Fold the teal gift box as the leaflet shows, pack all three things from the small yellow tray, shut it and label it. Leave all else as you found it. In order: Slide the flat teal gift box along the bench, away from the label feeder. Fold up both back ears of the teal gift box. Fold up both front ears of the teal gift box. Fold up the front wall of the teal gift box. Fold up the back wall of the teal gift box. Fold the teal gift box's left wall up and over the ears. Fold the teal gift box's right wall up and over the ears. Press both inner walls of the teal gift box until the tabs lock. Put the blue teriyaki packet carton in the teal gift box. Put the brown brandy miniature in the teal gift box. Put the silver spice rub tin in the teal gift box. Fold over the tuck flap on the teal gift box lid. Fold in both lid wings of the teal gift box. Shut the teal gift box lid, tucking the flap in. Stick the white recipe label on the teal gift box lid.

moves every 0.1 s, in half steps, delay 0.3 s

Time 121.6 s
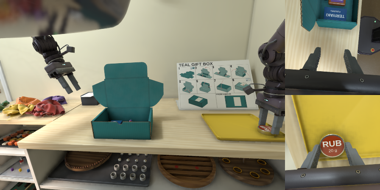C515 R617571366500600500513500599054e588455312 L424530396542591495488500401050e351459340

R485422500
R459426501
R430452501
R410472507
R401480510
R397482511
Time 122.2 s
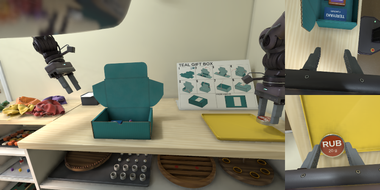C515 R613559366500600500513500599054e591448306 L424530396542591495488500401050e351459340

R398482508
R398482508
R398482508e488492532
R398484508
R399484510
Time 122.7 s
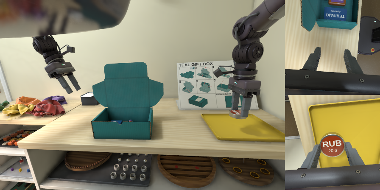C515 R584553369501600500513500599054e592446305 L424530396542591495488500401050e351459340

R398484508
R401482510500498500500
R400484508
R400486508e463498560
R401488512e456498565
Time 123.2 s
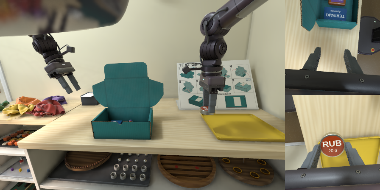C515 R556548372501600500513500599054e587446316 L424530396542591495488500401050e351459340

R400492514e452502564
R400496514
R401498516
R401500518501500502500
R401504518
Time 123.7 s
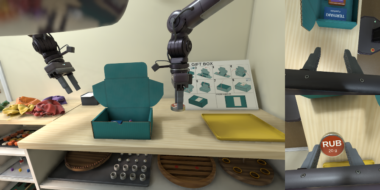C515 R531546375501600500513500599054e578446329 L424530396542591495488500401050e351459340

R405508519
R415516516e425514544
R441542511
R470568504
R492582500
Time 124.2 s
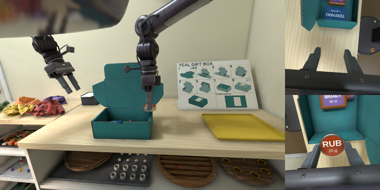C515 R501547382500600500512500599054e556451346 L423530396542591495488500401050e351459340

R504582499
R505566496
R501544498
R501520498
hold
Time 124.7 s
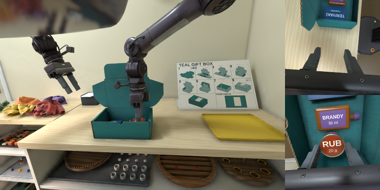C515 R494567383500600499513501599054e548462348 L424530396542591495488500401050e351459340

hold
hold
R503500497500500500510 L503498497501502502503
R503500497500500500509
L501498498
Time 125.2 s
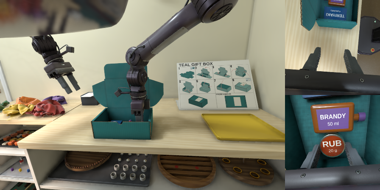C515 R494571383500600500512500599054e548463348 L423530396542590495488500401050e351459340

hold
R501492498
R499454498e505472505
R499412498e514450506
R499394498
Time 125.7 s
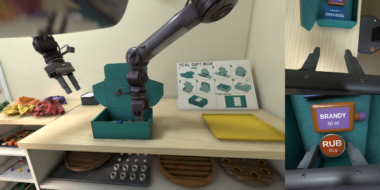C515 R494571383500600500512500599063e548463347 L423530396542591494487500401053e351459340

R499396498
R498396501e505438505
R494396502e494414508 Le504500505
R492396502e485398504
R490396501e480394497
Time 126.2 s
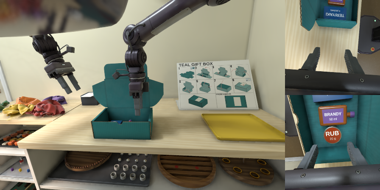C515 R494550383500600500512500599063e553452348 L423530396542591494487500401053e351459340

R490394503e477404492
R493396504e477412486
R492404515e473424485
R488410530e459434489
R483418549e447450496
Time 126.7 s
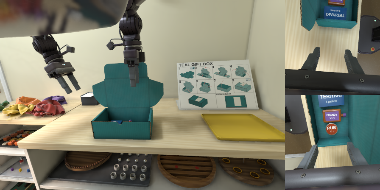C515 R491518385500600500512500599063e549420346 L423530396542591494487500401053e351458340

R481430557e438462501
R488458537e454478501
hold
R505498496
hold
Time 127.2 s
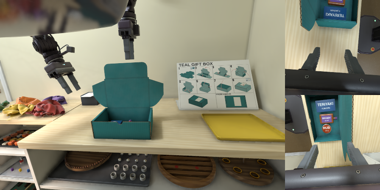C515 R487496396500600500513500599063e538407344 L423530396542591494487500401053e351459340

hold
hold
R499502498
R501502498
hold
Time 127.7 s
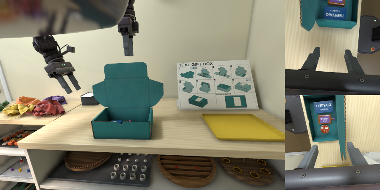C515 R487495396500600500512500599063e538407344 L424530396541591494487500401053e351459340

R505500495
hold
hold
R504504505500500500460
R504508513500500500460
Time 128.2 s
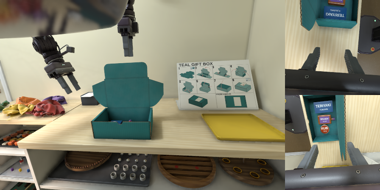C515 R487496396500600500512500599063e538407344 L423530396542591494487500401053e351459340

R503510518500500500460
R504510515500500500460
R504510515502500499460
R504510515502500499470
R504510513
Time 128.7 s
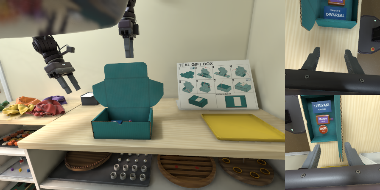C515 R487498400500600500512500599037e536409345 L423530396542591494487500401053e351459340

R504510513
R504514507
R503518497
R501512481
R498510465
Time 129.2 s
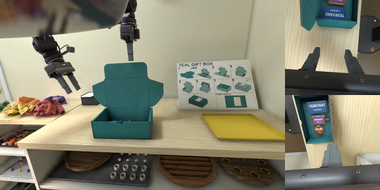C515 R488501405501600500512500599000e533412347 L423530396542591494487500401053e351459340

R498512455
R497516453
R498524455504500499500
R499530459510500499500e524502495
R498544463516500498500
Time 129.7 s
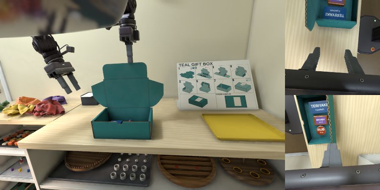C515 R487502399500600501513499599000e537411346 L423530395542591494487500401053e351459340

R499558469520500496500
R500566477522498498500
R501564483522500498500
R502562491516500498500
R503558497512500497500
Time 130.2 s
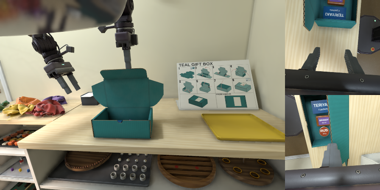C515 R486511388502599515512485598000e544413345 L423530396542591494487500401053e351459341

R504536499
hold
hold
R503500497
R503496495500500500540
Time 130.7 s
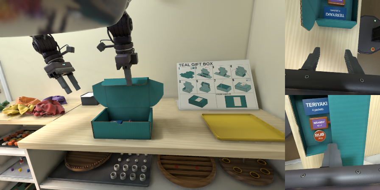C515 R486524387504597526512474596000e543419348 L423530396542591494487500401053e351458340

R501476481500500500540e502484493
R502456464500500500540e510468485
R512452447498500501540e523470479
R527462436497500503540e542476471 L502498499
R553484452495500510540 L505498511501500498500
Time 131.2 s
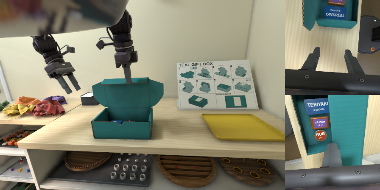C515 R485519384504597526512474596000e544415346 L423530396542591494487500401053e351458340

R574506477494498516528 L511498524501500496500e514494519
R588520496492498523500 L514500534501500496500e520494526
R595526504493498525500 L513500540501500496500e524502526
R595526504493498525500 L510500537501500496500e527506530
R589524506493498527500e585562418 L508500535501500496500e525502528
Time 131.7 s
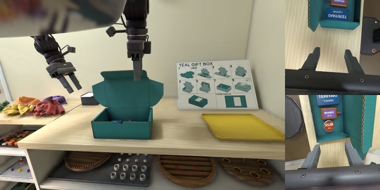C515 R498516374495597522513479597053e561414337 L424530400544590495487500401053e352458342

R582522516493498525500e560564435 L509500537500498494500e530500531
R573524531492498523500e533554463 L512498540e537504533
R558526556494496523500 L514500542501500498500e540498537
R542528573494496523500 L519502545499500498500e544486537
R525524580493496521500 L523498543499500498500
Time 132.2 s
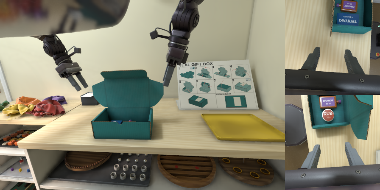C515 R525524379468594514515491598053e587431313 L428530412548588495488501401053e360458351

R508520573495496520500 L527498536
R463512546499498519500 L540498516
R420506519501500518500 L551498496502500499500
R404502507503500518500 L536496488
R406502506504500515500 L516498491
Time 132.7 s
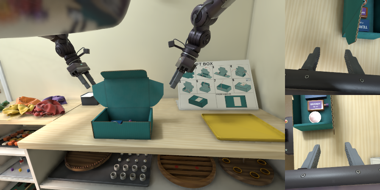C515 R528531399449586507512499599053e581437325 L436530423549587494487500401053e371457359

R409502509504500513500 L503498497
R418502511501500512500e472518533
R450502506500500508500
hold
R501496496
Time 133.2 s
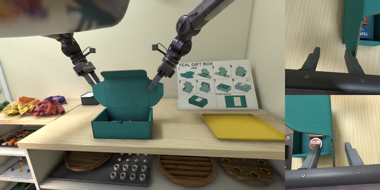C515 R503532402438578508512499599053e576444332 L441530422549587495487501401053e373457360

hold
hold
hold
hold
hold
